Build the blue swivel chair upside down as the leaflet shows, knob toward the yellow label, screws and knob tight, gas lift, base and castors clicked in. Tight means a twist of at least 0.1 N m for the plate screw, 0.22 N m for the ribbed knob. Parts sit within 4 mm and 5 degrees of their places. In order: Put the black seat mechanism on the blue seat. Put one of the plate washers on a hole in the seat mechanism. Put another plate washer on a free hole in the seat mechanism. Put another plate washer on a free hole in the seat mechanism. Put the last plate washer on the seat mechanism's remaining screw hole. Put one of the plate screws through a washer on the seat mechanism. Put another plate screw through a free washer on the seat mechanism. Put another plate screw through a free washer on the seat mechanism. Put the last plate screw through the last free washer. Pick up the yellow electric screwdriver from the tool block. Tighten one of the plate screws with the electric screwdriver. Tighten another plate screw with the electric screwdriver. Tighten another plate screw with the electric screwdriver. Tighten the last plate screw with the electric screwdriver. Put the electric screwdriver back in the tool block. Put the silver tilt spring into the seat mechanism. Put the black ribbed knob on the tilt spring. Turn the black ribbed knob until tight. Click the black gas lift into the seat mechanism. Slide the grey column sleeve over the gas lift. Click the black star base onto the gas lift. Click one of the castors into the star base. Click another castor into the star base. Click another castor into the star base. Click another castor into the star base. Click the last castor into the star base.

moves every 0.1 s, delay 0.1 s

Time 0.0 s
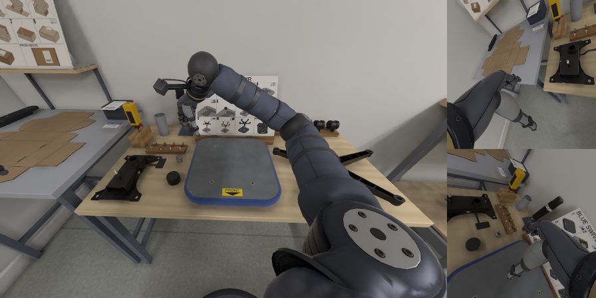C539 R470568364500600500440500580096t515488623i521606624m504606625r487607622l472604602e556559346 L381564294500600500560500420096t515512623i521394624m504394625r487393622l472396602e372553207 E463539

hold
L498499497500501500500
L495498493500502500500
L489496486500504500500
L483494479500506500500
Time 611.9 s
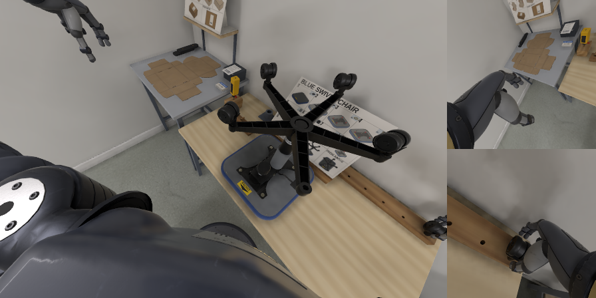C557 R713666264500600500578500562066t515506624i524587626m506588626r490540566l479539560e634578217 L411550365501600500508500400077t515500624i524407626m506407625r490460566l479461559e375547287 E521557

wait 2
Rt500506500i500496499m501495499
hold
Rt500505500i500495500m500495500
Rt500505500i500494500m500495500
Rm500495500
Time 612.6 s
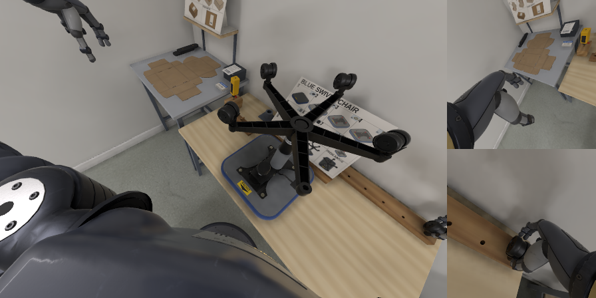C557 R713666264500600500578500562057t515511624i524583625m506583625r490540566l479539560e634578217 L411550365501600500508500400077t515500624i524407626m506407625r490460566l479461559e375547287 E521557

Rt500499500i500495500m500495500
Ri500495500m500495500
Ri500499500m500500501
Rt501519498i499494499m500494498r500500499l500500499
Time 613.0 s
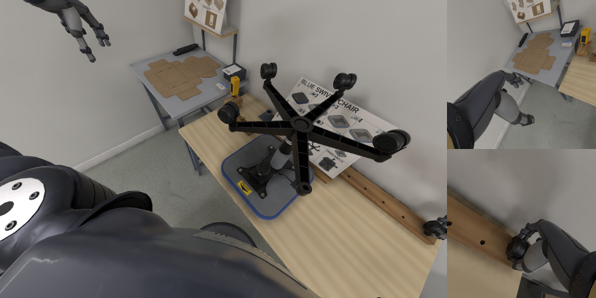C557 R713666264500600500578500562051t515511624i524577625m506577625r490540566l479539560e634578217 L411550365501600500508500400077t515500624i524407626m506407625r490460566l479461559e375547287 E521557

Rt502537492i499485497m499485495r500500497l500500497
Rt504548483i498477494m499478491
Rt504546484m499478492r500500497l501500497
Rt504547483i498474493m499475491r500500497
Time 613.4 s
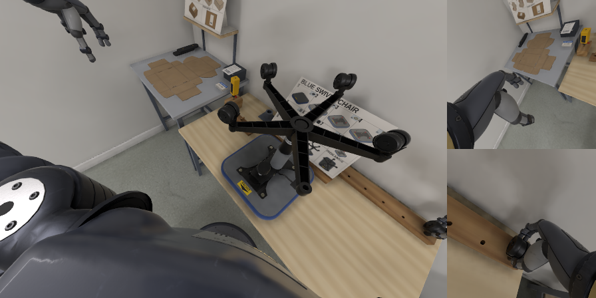C557 R713666264500600500578500562047t515515624i524576625m506576625r490540563l479540557e634578217 L411550365501600500508500400077t515500624i524407626m506407625r490460566l479461559e375547287 E521557

Rr500500497l500500498
Rr500500497l500500498
hold
Rr500501497l500501498
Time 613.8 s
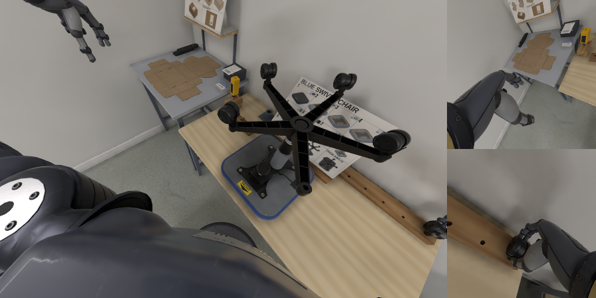C557 R713666264500600500578500562046t515515625i524576625m506576625r491540560l479540554e634578217 L411550365501600500508500400077t515500624i524407626m506407625r490460566l479461559e375547287 E521557

R500499500
R500496500
R501491500t505548482r499501499l500501498
R501485500
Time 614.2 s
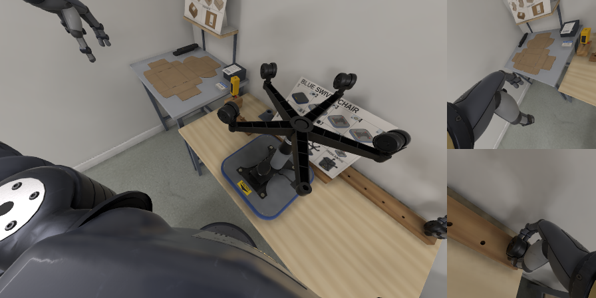C557 R713665264500600500578500562046t515514625i524575625m506576625r491541557l479541552e634577216 L411550365500600500508500400077t515500624i524407626m506407625r490460566l479461559e374547287 E521557

R499479500500498499500
R497474501500496500500r500501499
R494470502500494500500
R491467504500490500500
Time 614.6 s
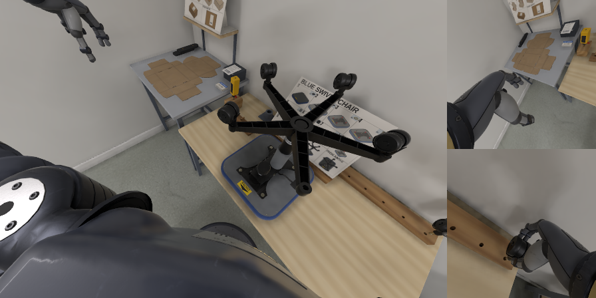C557 R712655264500600500576500565046t515515625i524576625m506576625r490542556l478541551e636570211 L411550365500600500508500400077t515500624i524407626m506407625r490460566l479461559e375547287 E521557

R488464505500486500500
R486462507500484500500
R485461507500482501500
R484460508500481501500
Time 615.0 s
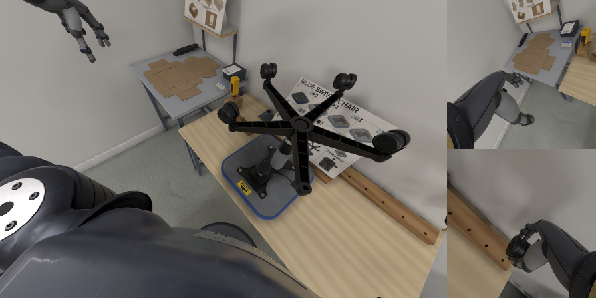C557 R707640267501600500560500580046t515515625i524576625m506576625r490542556l478541551e637561202 L411550365500600500508500400077t515500624i524407626m506407625r490460566l479461559e375547287 E521557

R484460508501481501500
R484460508501481501500
R484461508500481500500
R484461508500481500500
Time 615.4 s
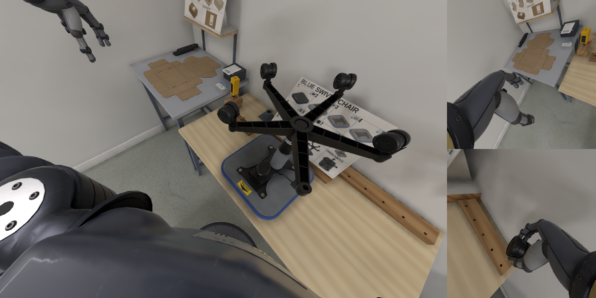C557 R700623270500600500535500594046t515515625i524576625m506576625r490542556l478541551e636555197 L411550365500600500508500400077t515500624i524407626m506407625r490460566l479461559e375547287 E521557

R484461507500482501500
R484461508500482501500
R482462507500481501500
R478464507500481501500
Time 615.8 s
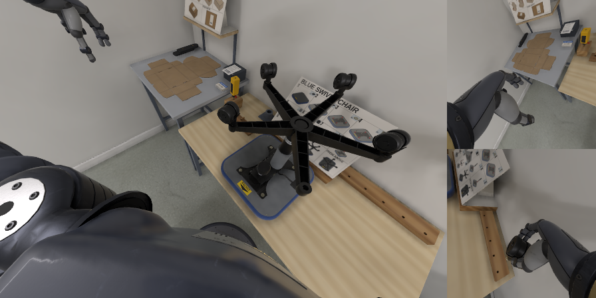C557 R693606273501600500508500600046t515515625i524576625m506576625r490542556l478541551e636553195 L411550365500600500508500400077t515500624i524407626m506407625r490460566l479461559e375547287 E521557

R471468506500482500500
R465472505500482500500
R460474503500481501500
R456477503500481501500
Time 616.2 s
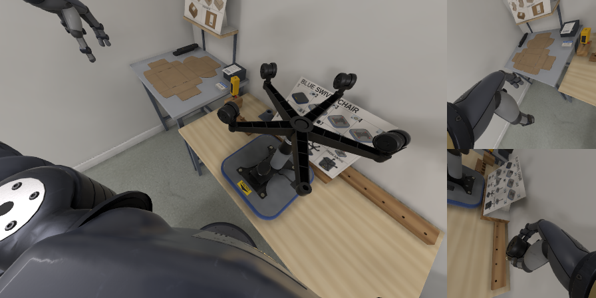C557 R680593275501600500480500598046t515515625i524576625m506576625r490542556l478541551e636551194 L411550365500600500508500400077t515500624i524407626m506407625r490460566l479461559e375547287 E521557

R454478503500481501500
R453479503500482501500
R453479503500482501500
R453478503500481501500
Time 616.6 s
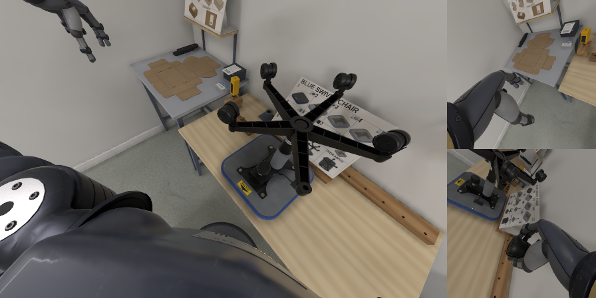C557 R660583276501600500454500589046t515515625i524576625m506576625r490542556l478541551e635549190 L411550365500600500508500400077t515500624i524407626m506407625r490460566l479461559e375547287 E521557

R453478503500481501500
R452479503500482501500
R452481503500482501500
R452484503500481501500
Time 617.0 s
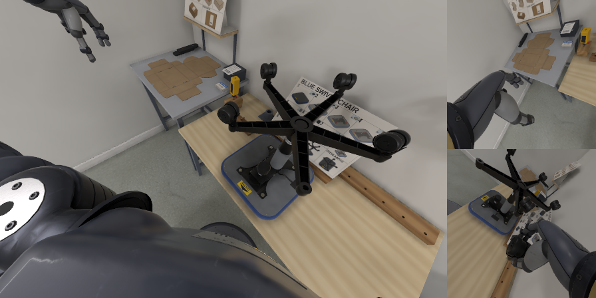C557 R639574277501600500431500572046t515515625i524576625m506576625r490542556l478541551e635548191 L411550365500600500508500400077t515500624i524407626m506407625r490460566l479461559e375547287 E521557

R450489503499481501500
R450494502499482501500e503501513
R449498502500482501500e503499512 Le499499498
R448501502500482501500e503501516
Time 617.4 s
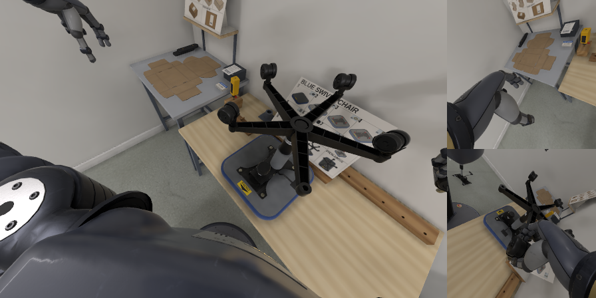C557 R618571278501600500414501550046t515515625i524576625m506576625r490542556l478541551e636550195 L411550365500600500508500400077t515500624i524407626m506407625r490460566l479461559e374547287 E521557

R448502501500481501500e504503520
R448503501500481501500e505502524
R448503502500482500500e505502528
R448503502500482500500e504502534
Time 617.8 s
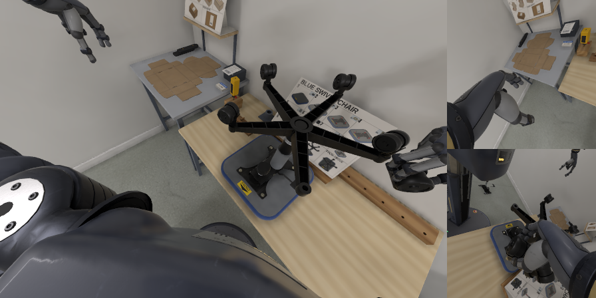C557 R595572278500600500403500524046t515515625i524576625m506576625r490542556l478541551e638550204 L411550365500600500508500400077t515500624i524407626m506407625r490460566l479461559e374547287 E521557

R448501500500482501500e502502537
R449498499500482501500e500502541
R451496498500481501500t506548482i497475493m500476492r500501500e497501546
R452493497500481501500e495498548
